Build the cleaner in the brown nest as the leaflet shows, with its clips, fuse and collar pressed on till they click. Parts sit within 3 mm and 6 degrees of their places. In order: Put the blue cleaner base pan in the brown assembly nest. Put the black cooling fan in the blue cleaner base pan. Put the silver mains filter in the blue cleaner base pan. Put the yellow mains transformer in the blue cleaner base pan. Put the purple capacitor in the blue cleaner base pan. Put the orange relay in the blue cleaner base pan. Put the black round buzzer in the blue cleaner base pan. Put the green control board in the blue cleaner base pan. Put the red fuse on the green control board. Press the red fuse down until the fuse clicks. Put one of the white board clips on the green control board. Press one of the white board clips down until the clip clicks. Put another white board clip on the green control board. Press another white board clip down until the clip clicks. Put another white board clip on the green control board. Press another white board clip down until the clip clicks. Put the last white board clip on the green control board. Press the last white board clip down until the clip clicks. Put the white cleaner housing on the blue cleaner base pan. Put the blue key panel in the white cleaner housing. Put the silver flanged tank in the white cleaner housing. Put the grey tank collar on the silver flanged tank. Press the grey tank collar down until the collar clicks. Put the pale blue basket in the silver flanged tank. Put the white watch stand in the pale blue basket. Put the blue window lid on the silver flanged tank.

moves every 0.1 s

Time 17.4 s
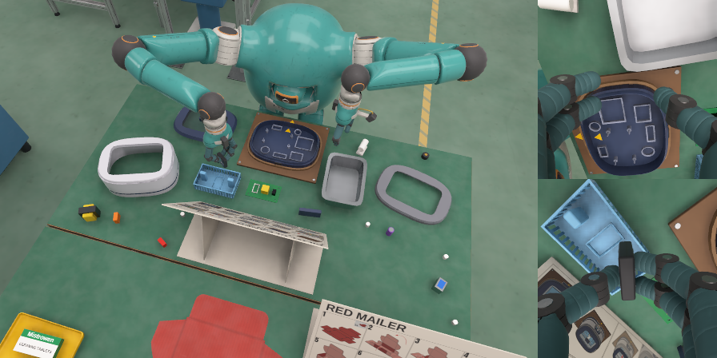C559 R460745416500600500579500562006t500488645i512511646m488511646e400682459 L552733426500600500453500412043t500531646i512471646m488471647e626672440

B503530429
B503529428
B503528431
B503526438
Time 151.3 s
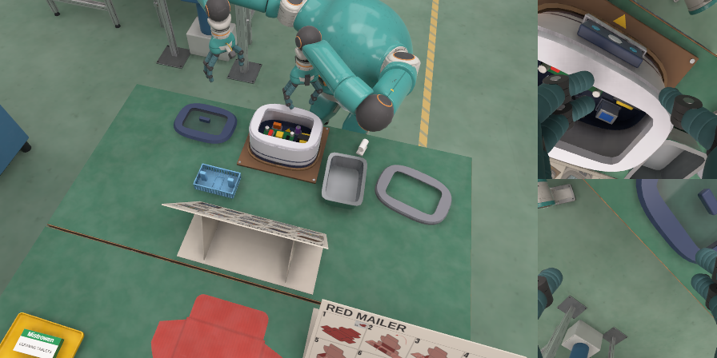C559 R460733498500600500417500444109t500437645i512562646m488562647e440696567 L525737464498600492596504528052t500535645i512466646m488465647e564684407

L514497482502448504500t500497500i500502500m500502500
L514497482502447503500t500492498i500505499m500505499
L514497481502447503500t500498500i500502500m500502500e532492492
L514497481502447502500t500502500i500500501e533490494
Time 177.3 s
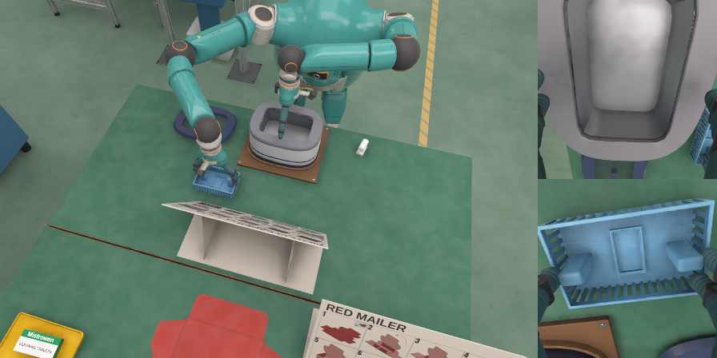C559 R456763409500600500406500535109t500437647i512566647m488561648e429703479 L512735446500600499473499404126t500575646i512425647m488426647e587675452

Rt500508501i500491502m500495501
Rt500509501i500489502m500495500 Li500501500
Rt500509501i500488502m500496500
Rt500509501i500487502m500497500
Rt500510501i500486502m500498500
Rm500498500
hold
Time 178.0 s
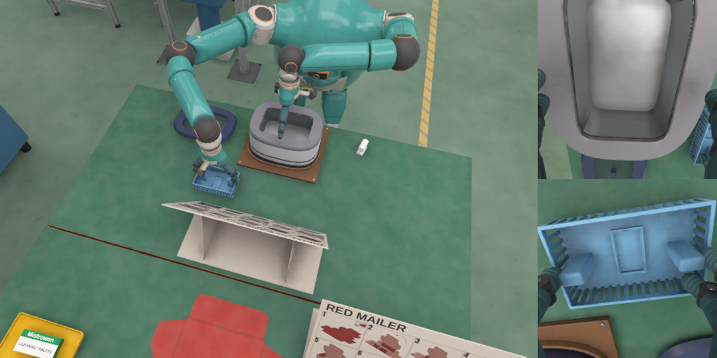C559 R456763409500600500406500535104t500438646i512566646m488554649e429703479 L512734446500600499473499404126t500575646i512426647m488426647e587674452

hold
L500496500t500496500i500504500m500504500
R500498500 L501490500500501500500t500488500i500512500m500512500
R500488500 L504485500500503500500
R504475500 L508484499500507500500t500490499i500510499m500510499
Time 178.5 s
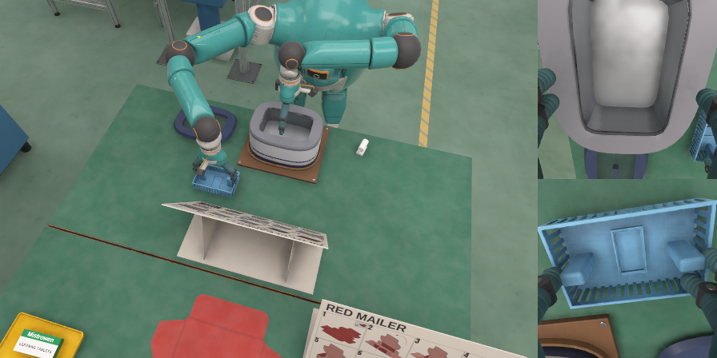C559 R456761409500600500406500535104t500439646i512566646m488553649e429702479 L512731446500600499471499404112t500565646i512437647m488436647e587673452

R517463500 L518489499500514499500t500493499i500510499m500510499
R532457500 L527496499500520499500t500494500i500511500m500510500
R546461500500501500500 L532503498500524499500t500495500i500512500m500511500
R555467502 L534508497500526499500t500494500i500512500m500512500
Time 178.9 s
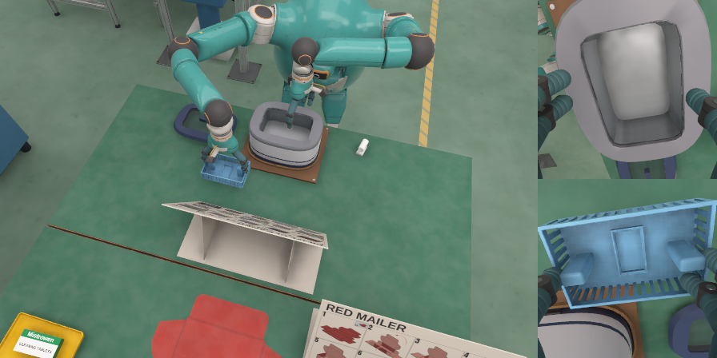C559 R468745410500600500407500535104t500439646i512566646m488553649e434696476 L523728446501600499446499416092t500558646i512448647m488447647e597673450

R557469506 L534509498501526499500t500493500i500512500m500511500
R556469511e523482486 L534509498501526499500t500492500i500512500m500512500e532506497
R552468520 L534509499500526499500t500491500i500512500m500512500
R545467530 L534509499500526499500t500491500i500512500m500512500
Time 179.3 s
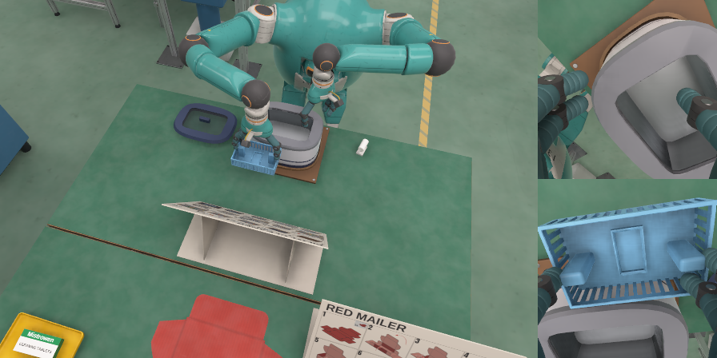C559 R492731415500600500407500536104t500439646i512566646m488553649e443689470 L538732445501600499418500443070t500549646i512462647m488461647e611676448

R537468540500501499500 L533509499500526499500t500491500i500511500m500512500
R531469547 L533509498501526498500t500491500i500505500m500505500
R526471552 L534509498501526498500t500489500i500504500m500505500
R522478552e499482510 L534509498501526499500t500488500m500503500
